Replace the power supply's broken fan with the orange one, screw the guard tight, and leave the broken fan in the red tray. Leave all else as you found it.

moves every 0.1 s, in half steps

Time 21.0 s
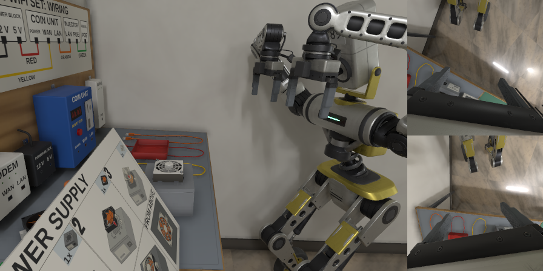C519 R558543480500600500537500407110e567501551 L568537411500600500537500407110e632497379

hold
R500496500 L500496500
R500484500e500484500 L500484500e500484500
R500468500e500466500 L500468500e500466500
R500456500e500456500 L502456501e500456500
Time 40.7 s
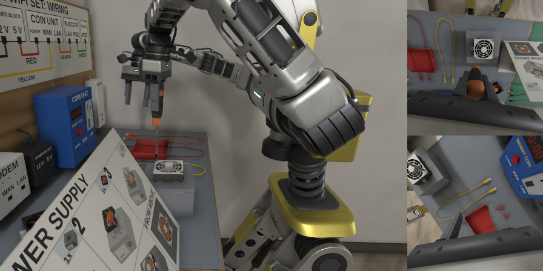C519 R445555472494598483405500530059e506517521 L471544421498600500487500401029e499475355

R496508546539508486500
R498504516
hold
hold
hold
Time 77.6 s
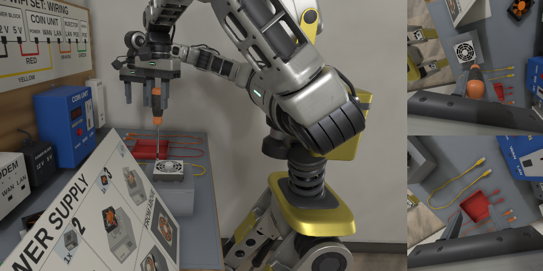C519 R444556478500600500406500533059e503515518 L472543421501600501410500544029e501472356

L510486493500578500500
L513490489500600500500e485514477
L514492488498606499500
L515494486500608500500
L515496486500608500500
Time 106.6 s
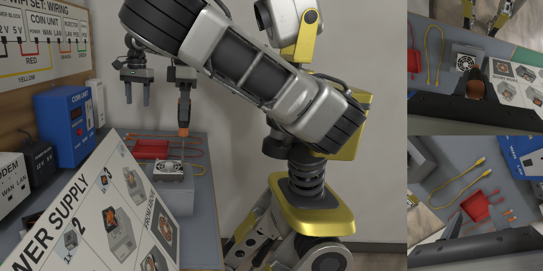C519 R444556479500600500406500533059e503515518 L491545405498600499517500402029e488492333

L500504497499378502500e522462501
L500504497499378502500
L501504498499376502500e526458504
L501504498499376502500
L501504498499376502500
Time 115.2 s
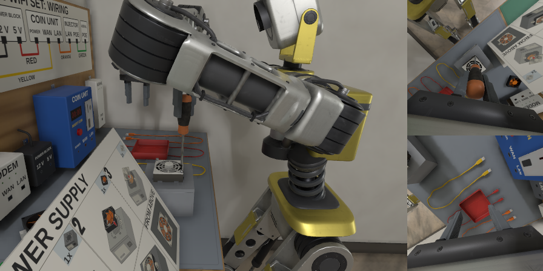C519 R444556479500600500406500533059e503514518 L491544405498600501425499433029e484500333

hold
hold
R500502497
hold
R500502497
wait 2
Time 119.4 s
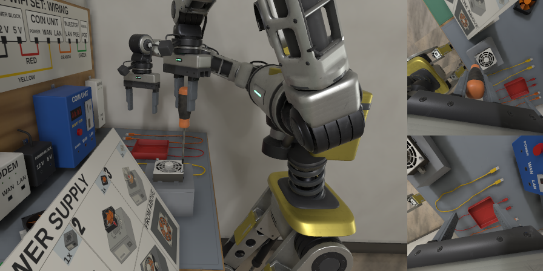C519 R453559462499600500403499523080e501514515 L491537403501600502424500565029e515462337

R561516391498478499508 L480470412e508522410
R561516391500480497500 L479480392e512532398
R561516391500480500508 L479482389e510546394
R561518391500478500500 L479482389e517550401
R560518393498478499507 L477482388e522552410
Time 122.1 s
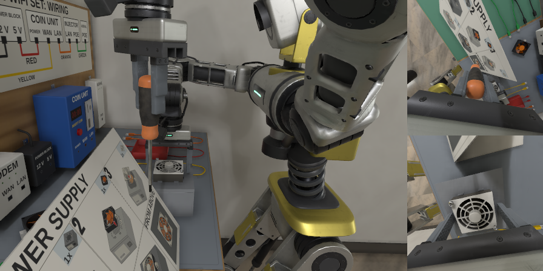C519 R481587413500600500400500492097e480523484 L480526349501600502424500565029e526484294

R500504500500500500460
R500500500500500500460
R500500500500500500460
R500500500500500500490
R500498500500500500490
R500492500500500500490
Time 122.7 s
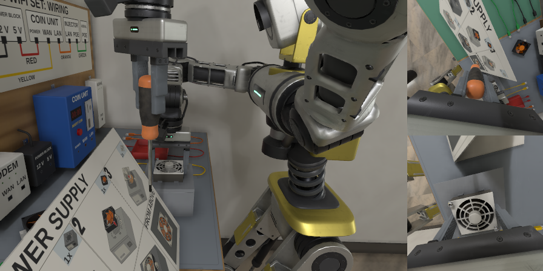C519 R481588413500600500400500492079e480523484 L480526349501600502424500565029e526484294

R500486500
hold
hold
hold
R500498500
hold
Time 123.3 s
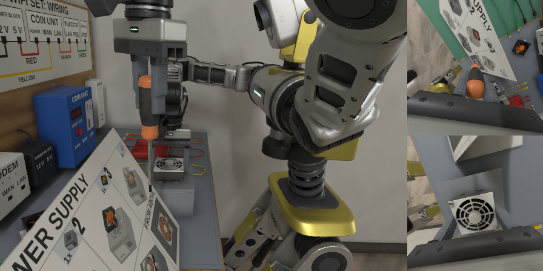C519 R481586413500600500400500492079e480522484 L480526349501600502424500565029e526484294

hold
hold
R500480503
R496462512
R486460544
R473472579
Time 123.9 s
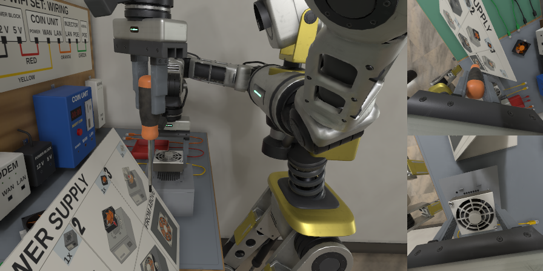C519 R480580417500600500400500492079e481519488 L480526349501600502424500565029e526484294

R465486603
R464496612500502500500e559496596
R464504612
R465512610
R462518611
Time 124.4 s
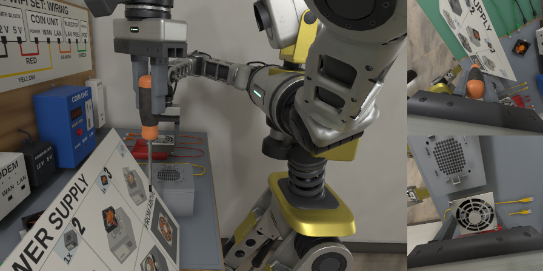C519 R471580445500600500400500493079e497520512 L480526349501600502424500565029e526484294

R462522611
R462524611500502500500
R464524612
R464524612
R462522611502502501500e540506524
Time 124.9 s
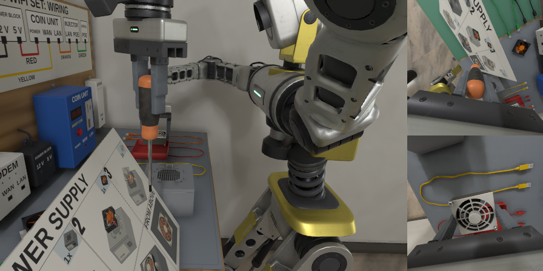C519 R461586475500600499400500493079e512525525 L480526349501600502424500565029e526484294

R464522609e532504518
R464524605e523504512
R476536579
R486542547
R493530520
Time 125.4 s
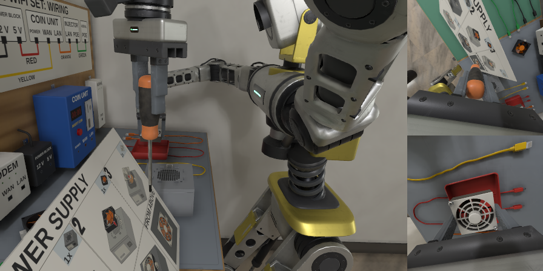C519 R453594498500600500400500494079e517527528 L480526349501600502424500565029e526484294

hold
hold
hold
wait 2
R500500497
hold
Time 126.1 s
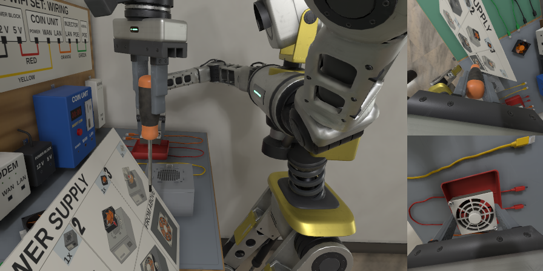C519 R453596498500600500400500494079e517527528 L480526349501600502424500565029e526484294

hold
hold
R502524501
R502548501
R502554501
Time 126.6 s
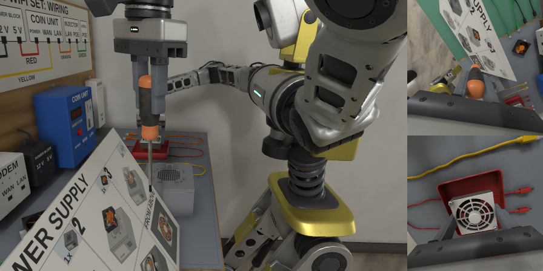C519 R453602498500600500400500494079e517529528 L480526349501600502424500565029e526484294

R500542500
R500530500
R500520500
hold
R500502500501500498518
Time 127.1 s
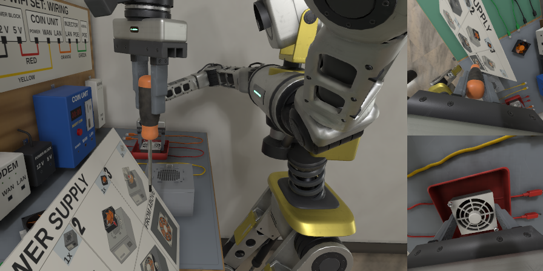C519 R453608498500600500400500494079e515531527 L480526349501600502424500565029e526484294

hold
R500500500500500500500
hold
hold
hold
R500478500
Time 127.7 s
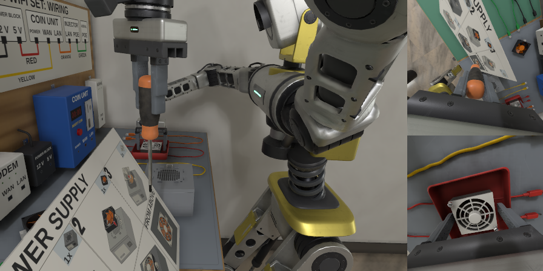C519 R453608498500600500400500494097e515531527 L480526349501600502424500565029e526484294

R498456499500498500500
R496442492500490500500
R496440482500476500500
R491452469500458500500
R487468453500442500503e475486487
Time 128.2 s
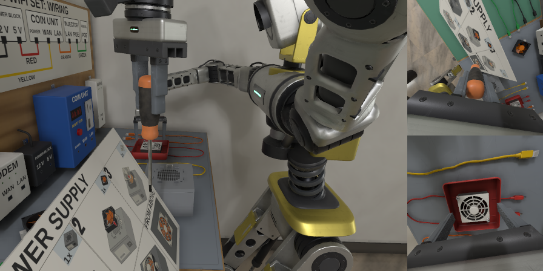C519 R452595495500600500403500477097e515528527 L480526349501600502424500565029e526484294

R484480444500428500500e464488482
R483486441500420500503e463492476
R481490440498418499500e460498474
R480490439498418499500e461498472
R481490437500418500500e461496469
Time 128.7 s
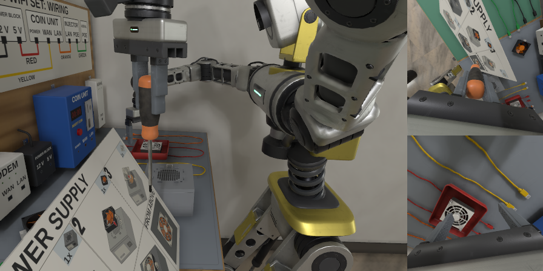C519 R447591479500600500442500419102e505526520 L480526349501600502424500565029e526484294

R481488437500418500504e460494466
R483488438500416500500e460492464
R481490440500418500500
R484492450500430500500
R489494460500448500500
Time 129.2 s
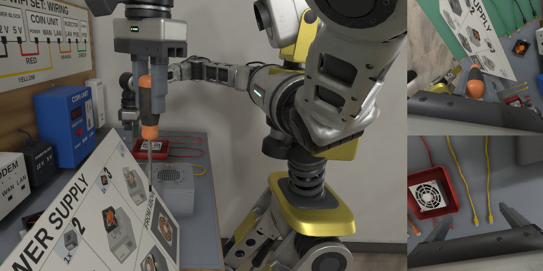C519 R443589463500600500511500401106e495524511 L480526349501600502424500565029e526484294

R494496478500470500500
hold
hold
R500500500
B500500501
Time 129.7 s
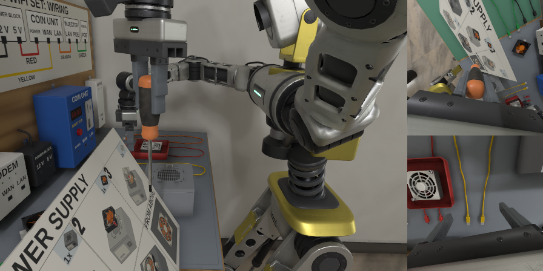C519 R442588461500600500524500403106e494524509 L480526349501600502424500565029e526484294

B500500508
B500500520
L501500498 B500500535
R500500497 L501500498500498500500 B500500549
L501500498 B500500560
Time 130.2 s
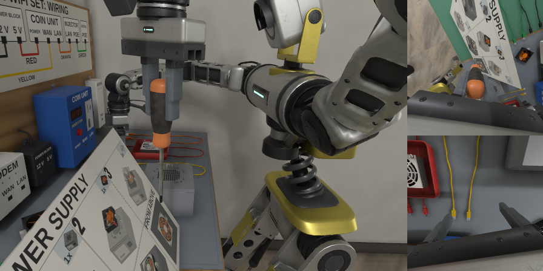C519 R436588446500600500535500406106e484524502 L488526340501600502416500555029e537484291

R500500497 B500500568
L501498498 B500500573
B500500575
B500500573
L500500500 B500500569
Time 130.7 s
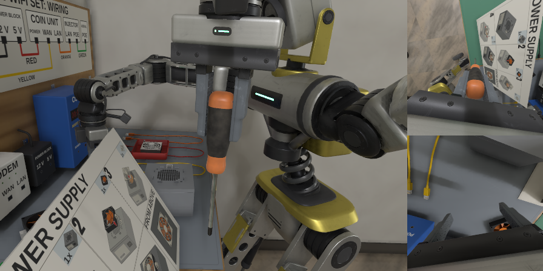C519 R430588410500600501558500419106e461524478 L508526322500600502405500531029e568484288

B500500561
B500500551
B500500538
R499500502 L499500502 B500500523
R500500503 B500500509
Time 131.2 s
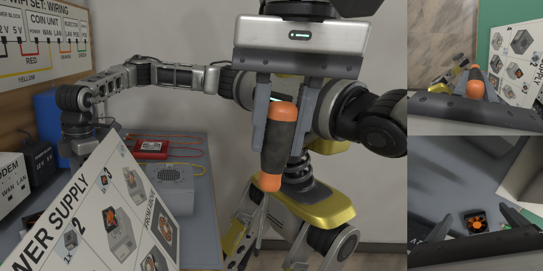C519 R431588391500600501570501428106e451524459 L521526314500600502401500516029e588484290

R499500504 L498500503
hold
hold
hold
R469500478
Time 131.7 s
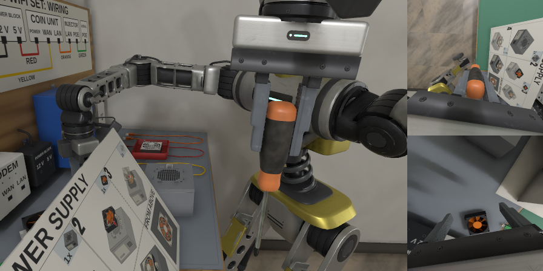C519 R430588391500600501570500428106e451524460 L521526315500600502401500516029e588484290

R438500456
R425500446
R430504450
R448516463499498502500
R467526477
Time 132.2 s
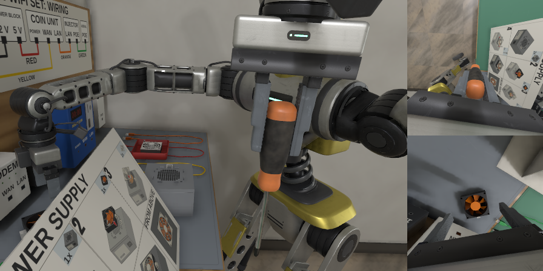C519 R414590379500600500570500429106e450527442 L521527315500600502401500516029e588484290

R483520490
hold
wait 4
R499500502
hold
hold
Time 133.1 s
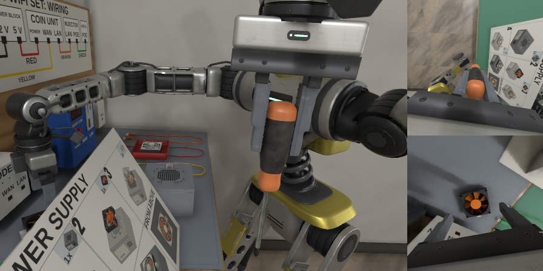C519 R412592379500600500570500429106e450528440 L521527315500600502401500516029e588484290

hold
R499532502500500500493
R499564502500500500492
R502576501
R501566498
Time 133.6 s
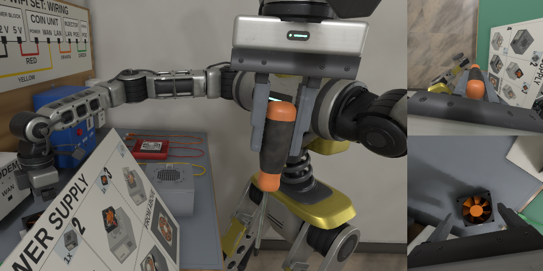C519 R412604379500600500570500429098e450533438 L521527315500600502401500516029e588484290

R500548500
R500530500
R500512500
R500502500500500500460
R500500500500500500460
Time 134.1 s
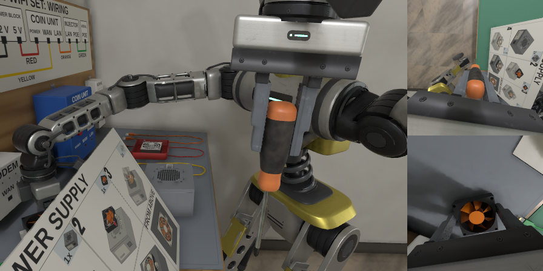C519 R412609379500600500570500429079e451537437 L521526315500600502401500516029e588484290

R500500500500500500460
R500500500500500500490
R500498500500500500490
R500486500500500500490
R500470500
R500462500
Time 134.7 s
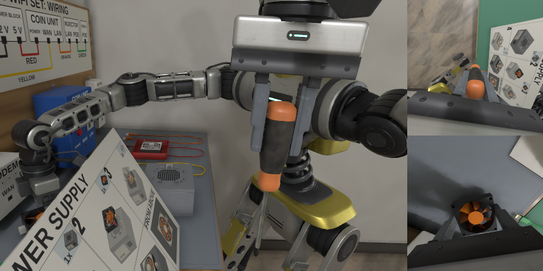C519 R412606379500600500570500429079e451535438 L521527315500600502401500516029e588484290

R500466500
R500478500
hold
hold
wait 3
R500502500
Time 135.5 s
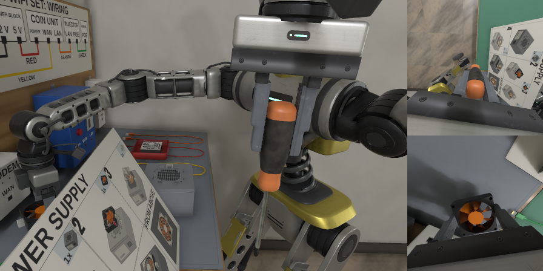C519 R412602379500600500570500429079e450533438 L521527315500600502401500516029e588484290

hold
hold
hold
R505478503500504500500
R509454511501508498500
R525434537501522498500
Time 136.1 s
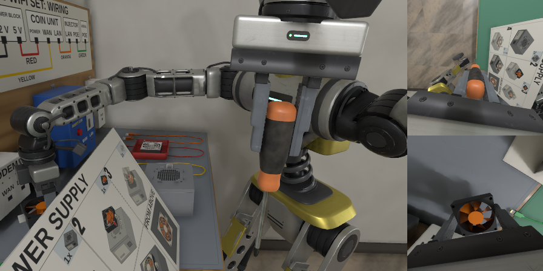C519 R413598380500600500568500427079e450531440 L521527315500600502401500516029e588484290

R543428563501538498500
R552424579500548500500e506454605
R556424580500550500500
R558428576501550498500
R563434570501548498500
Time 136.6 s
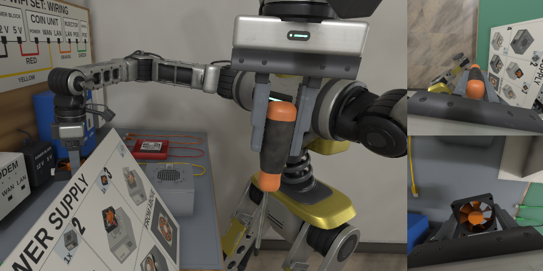C519 R426578398500600500534500406079e452521466 L521527315500600502401500516029e588484290

R574444558501548498500
R587458547501550498500
R599472529500550497500
R609484516500550497500e517492534
R616492507501550498500e510488517
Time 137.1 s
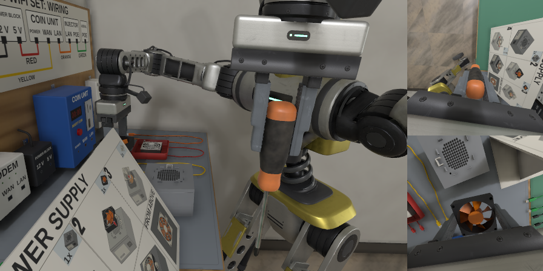C519 R450569409501600500490500401079e458518481 L521527315500600502401500516029e588484290

R620498497501550498500e502488501
R614500481500550500500e489488477
R606502465498548499500e480482449
R597500447500548497500e472474419
R590500429500550497500e470470390
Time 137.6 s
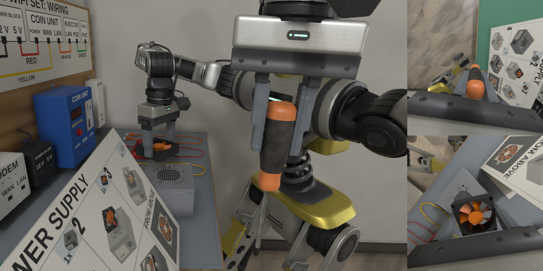C519 R478568403500600500448500415079e455513471 L521526315500600502401500516029e588484290

R582500413500550500500e477464368
R575500406500548500500
R563500415498542499500
R551500433498532499500
R530500462498518499500
